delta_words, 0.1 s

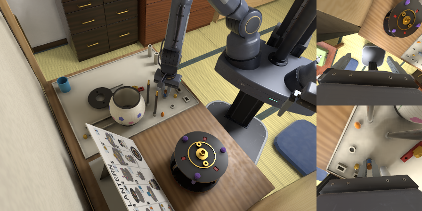R 89 821 661, 0 100 0, -95 0 32, 13. L 444 522 334, 0 100 0, -83 0 55, 110. Base. Camera 861, 5 81 58, 100 -7 0

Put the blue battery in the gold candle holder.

R left 1 up 6 away 1 close 13 L right 0 tipaway 0 B500500500
